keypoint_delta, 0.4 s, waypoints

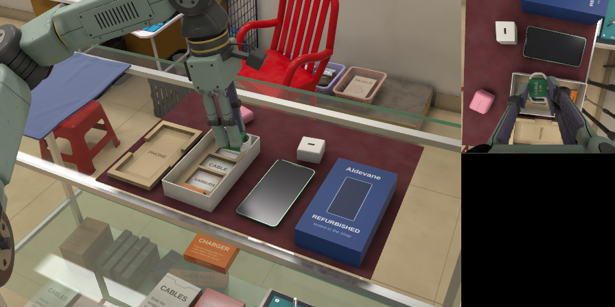R -29 504 702, 16 98 -10, -36 -4 -93, 33. Camera 1498, -4 62 78, 100 6 0

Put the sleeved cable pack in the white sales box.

R471507505497501484492501506
